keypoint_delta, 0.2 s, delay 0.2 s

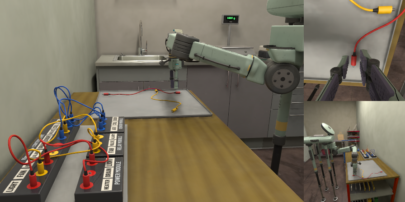R 128 304 1426, 4 100 1, -17 0 99, 23. Base. Camera 357, 0 27 96, 100 0 0

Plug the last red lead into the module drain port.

R500506500498501500500501501 B500500500
